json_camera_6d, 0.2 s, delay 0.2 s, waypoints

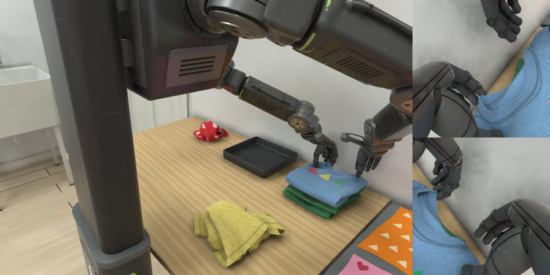R 457 99 880, -6 89 45, 48 -37 79, 36, tips 13 15 104, 18 64 105, 3 64 105, -11 64 102, -24 65 92. L 386 87 963, 3 94 34, -93 15 -33, 42, tips 13 -12 104, 18 -67 105, 4 -67 105, -11 -67 102, -23 -69 92. Base. Camera 1311, -1 -91 -42
{"right": {"position": [0.457, 0.099, 0.880], "rotation": [-0.873, -0.268, 0.407, 0.483, -0.368, 0.794], "gripper": 0.036, "thumb": [0.013, 0.015, 0.104], "index": [0.018, 0.064, 0.105], "middle": [0.003, 0.064, 0.105], "ring": [-0.011, 0.064, 0.102], "little": [-0.024, 0.065, 0.092]}, "left": {"position": [0.386, 0.087, 0.963], "rotation": [0.358, 0.308, -0.881, -0.933, 0.153, -0.326], "gripper": 0.042, "thumb": [0.013, -0.012, 0.104], "index": [0.018, -0.067, 0.105], "middle": [0.004, -0.067, 0.105], "ring": [-0.011, -0.067, 0.102], "little": [-0.023, -0.069, 0.092]}, "base": [0.000, 0.000, 0.000]}

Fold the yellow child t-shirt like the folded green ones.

{"right": {"position": [0.457, 0.089, 0.874], "rotation": [-0.876, -0.272, 0.397, 0.475, -0.358, 0.803], "gripper": 0.036, "thumb": [0.013, 0.016, 0.104], "index": [0.018, 0.064, 0.105], "middle": [0.003, 0.064, 0.105], "ring": [-0.011, 0.064, 0.102], "little": [-0.023, 0.066, 0.092]}, "left": {"position": [0.387, 0.087, 0.964], "rotation": [0.358, 0.314, -0.879, -0.933, 0.147, -0.328], "gripper": 0.042, "thumb": [0.013, -0.012, 0.104], "index": [0.018, -0.067, 0.105], "middle": [0.004, -0.066, 0.105], "ring": [-0.011, -0.066, 0.103], "little": [-0.023, -0.069, 0.092]}, "base": [0.000, 0.000, 0.000]}
